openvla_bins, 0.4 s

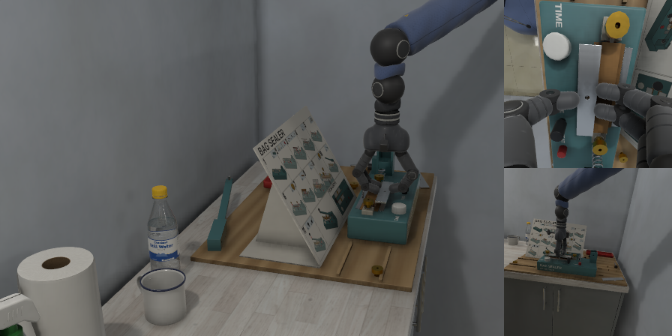R 332 58 1543, 3 95 32, -94 -8 32, 19, tips 0 -23 159, 15 19 160, -15 19 160. Base. Camera 657, -3 -95 -32

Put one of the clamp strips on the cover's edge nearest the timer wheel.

128 132 130 128 128 128 8 128 125 129 128 131 129 128 131 129 128 128 128
